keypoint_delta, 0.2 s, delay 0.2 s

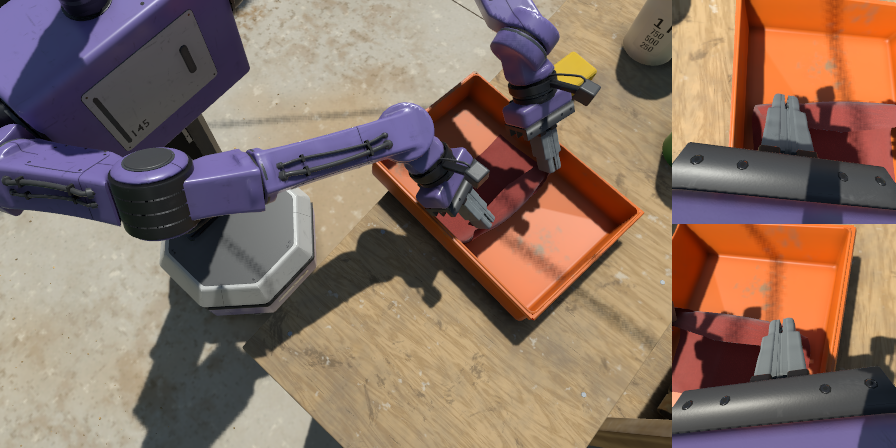R 204 739 282, 64 68 -36, -49 0 -87, 2. L 325 740 381, 36 75 -56, -84 0 -54, 2. Camera 1683, -4 94 35, 100 4 0

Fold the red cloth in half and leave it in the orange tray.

R490504517484519513480519505 L484506515489513512497513517
